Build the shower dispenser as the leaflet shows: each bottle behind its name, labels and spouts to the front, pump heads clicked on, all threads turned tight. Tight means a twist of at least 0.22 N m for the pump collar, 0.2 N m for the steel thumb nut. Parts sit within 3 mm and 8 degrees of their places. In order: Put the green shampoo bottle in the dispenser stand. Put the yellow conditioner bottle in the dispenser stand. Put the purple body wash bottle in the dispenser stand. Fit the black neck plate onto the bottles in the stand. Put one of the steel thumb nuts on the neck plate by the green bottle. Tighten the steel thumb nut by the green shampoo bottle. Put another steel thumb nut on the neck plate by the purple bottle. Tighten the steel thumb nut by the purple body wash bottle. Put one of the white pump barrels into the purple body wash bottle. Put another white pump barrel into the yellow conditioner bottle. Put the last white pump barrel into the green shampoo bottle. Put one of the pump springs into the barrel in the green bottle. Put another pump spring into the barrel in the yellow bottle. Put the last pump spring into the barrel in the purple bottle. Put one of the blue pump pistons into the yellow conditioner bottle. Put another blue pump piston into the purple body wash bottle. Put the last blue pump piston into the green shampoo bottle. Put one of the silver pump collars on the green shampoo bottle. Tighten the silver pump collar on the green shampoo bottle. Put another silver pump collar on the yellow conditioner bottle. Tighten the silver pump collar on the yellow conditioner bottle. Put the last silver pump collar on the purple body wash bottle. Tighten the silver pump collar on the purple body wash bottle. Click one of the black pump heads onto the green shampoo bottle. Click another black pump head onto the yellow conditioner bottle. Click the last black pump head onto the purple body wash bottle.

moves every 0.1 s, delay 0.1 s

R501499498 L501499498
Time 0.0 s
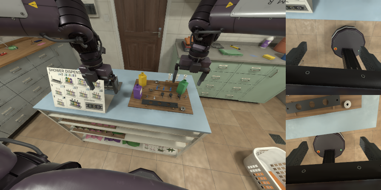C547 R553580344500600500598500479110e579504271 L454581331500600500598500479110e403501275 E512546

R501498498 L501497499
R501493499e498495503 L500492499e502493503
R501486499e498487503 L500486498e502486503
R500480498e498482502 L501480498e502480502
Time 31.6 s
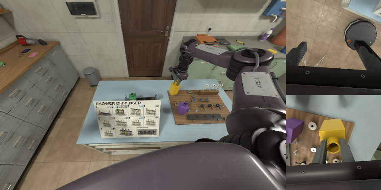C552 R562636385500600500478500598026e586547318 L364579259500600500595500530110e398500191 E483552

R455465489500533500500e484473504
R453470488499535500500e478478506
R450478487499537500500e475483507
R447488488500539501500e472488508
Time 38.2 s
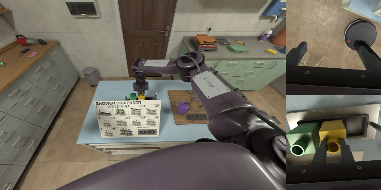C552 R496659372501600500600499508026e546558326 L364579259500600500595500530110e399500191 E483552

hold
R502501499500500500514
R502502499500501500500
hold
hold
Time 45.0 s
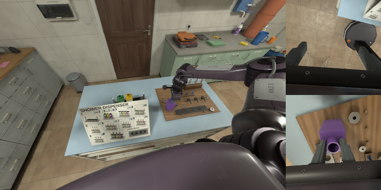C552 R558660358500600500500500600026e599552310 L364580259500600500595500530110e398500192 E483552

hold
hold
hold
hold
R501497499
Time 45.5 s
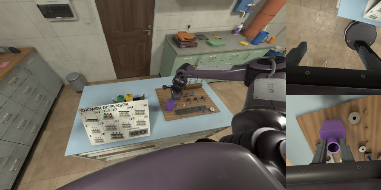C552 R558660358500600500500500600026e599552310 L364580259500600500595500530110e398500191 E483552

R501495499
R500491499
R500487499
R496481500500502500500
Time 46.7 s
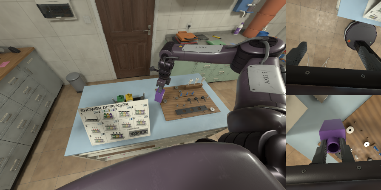C552 R529632363500600500551500586026e586542318 L364579259500600500595500530110e398500191 E483552

R454473509500527500500e454480511
R450482510500528500500e448486510
R448492511500530500500e445496509
R447499511501530500500e443506507
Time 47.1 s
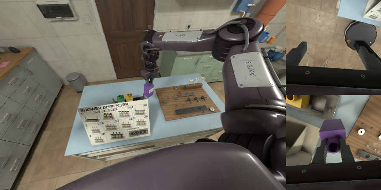C552 R507622368500600499582500557026e566533323 L364579259500600500595500530110e398500191 E483552

R449506510501528501500
R465525506500520501500
R484543502500511501500
R497549501
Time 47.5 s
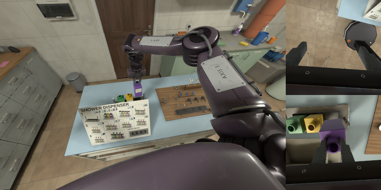C552 R489630372500600499597500525026e545538325 L364580259500600500595500530110e400500191 E483552

R503545500501501500500
R503534499
R501522499
R501510499
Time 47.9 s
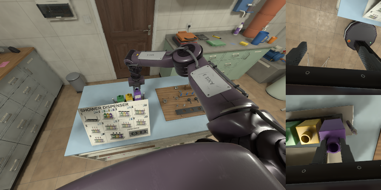C552 R488649372500600500597500522026e539551325 L364579259500600500595500530110e399500191 E483552

hold
hold
hold
hold
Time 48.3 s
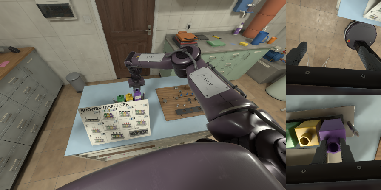C552 R488649372500600500597500523026e540552325 L364579259500600500595500530110e399500191 E483552

hold
hold
R502499499
hold
hold
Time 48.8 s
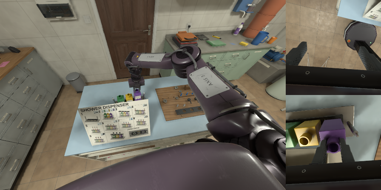C552 R488649372500600500597500523026e540552325 L364579259500600500595500530110e399500191 E483552

hold
R503500498501500501500
R504500497502501503500
R505500497502501504500
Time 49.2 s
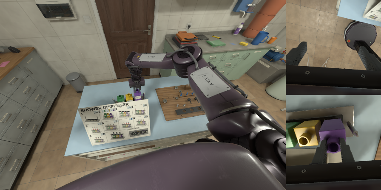C552 R489650372498600502598501522026e543552326 L364579259500600500595500530110e399500191 E483552

R505500497502500505500
R505501496503500505500
R505501496503501505500
R504501497502501504500
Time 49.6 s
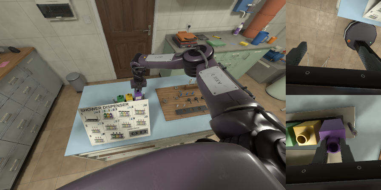C552 R490650371491599506597507522026e552552326 L364579259500600500595500530110e399500191 E483552

R503502498501500503500
R503503498
R504502497501500500500
R504501497
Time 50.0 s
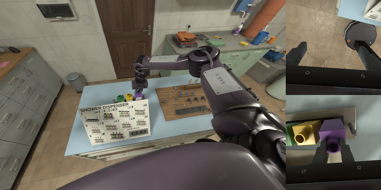C552 R491652370489599507597509522026e555553326 L364579259500600500595500530110e399500191 E483552

hold
R502500499499500499500
R501501500498500498500
R500501500498500497500
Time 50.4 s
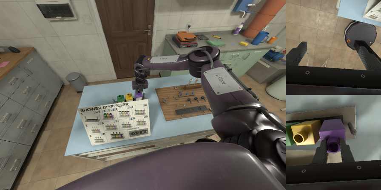C552 R491652371489599506597509522026e555553326 L364579259500600500595500530110e399500191 E483552

R500501500499500497500
R500501500499500497500
R500501500499500497500
R500501500499500497500
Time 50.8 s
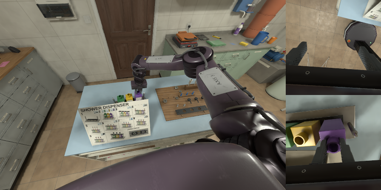C552 R490652371493600504598506521026e551553326 L364579259500600500595500530110e399500191 E483552

R500502500498500497500
R500502501498500497500
R499501501499500497500
R499501500499500497500
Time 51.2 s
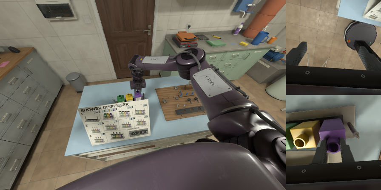C552 R489654372497600501598503521026e545554326 L364579259500600500595500530110e399500191 E483552

R499501500
R500502500500500498500
R500503500
R501504500500500500500
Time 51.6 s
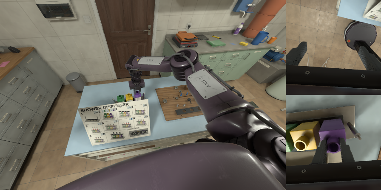C552 R488655372501600500598499521026e538556325 L364579259500600500595500530110e399500191 E483552

R502504499
R502504499
R501505499
R501505499
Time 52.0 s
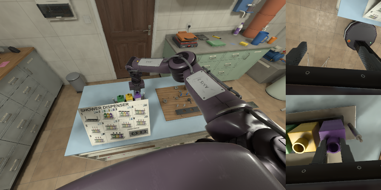C552 R488657372500600500598500521026e538557325 L364579259500600500595500530110e399500191 E483552

R501505499
R502504499
R502502499
hold
hold
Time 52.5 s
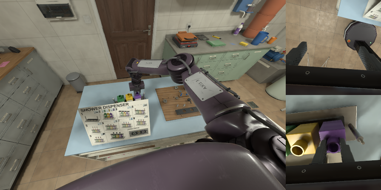C552 R488659373500600500598500521026e537559325 L364579259500600500595500530110e399500191 E483552

R502499499
hold
hold
hold
R501499499500500500514
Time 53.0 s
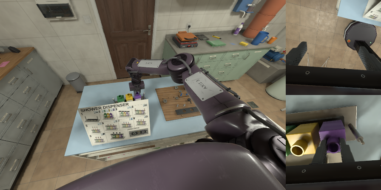C552 R488659372500600500598500521026e537558325 L364579259500600500595500530110e399500191 E483552

R502500499
R502502499500501500500
hold
hold
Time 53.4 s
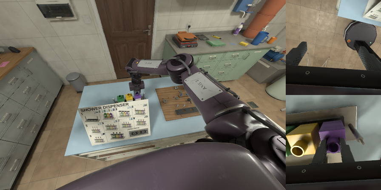C552 R488659373500600500598500520032e537559325 L364579259500600500595500530110e399500191 E483552

hold
hold
R501498498
R502495498501500500513
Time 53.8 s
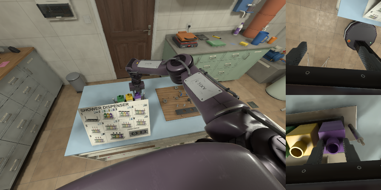C552 R488660372500600500598500520040e537559324 L364579259500600500595500530110e399500191 E483552

R505485498501499500500
R511475497500496500511
R530477494499490501500
R548487490500483501500
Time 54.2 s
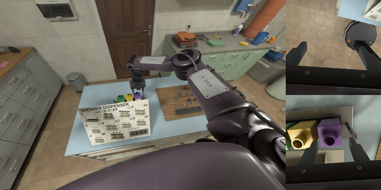C552 R491652372500600501597500525064e542555326 L364579259500600500595500530110e399500191 E483552

R558499489500479500500e552486500
R560508489499478500500e546490496
R559513488499479500500e542495493
R558516488500479500500e541497490
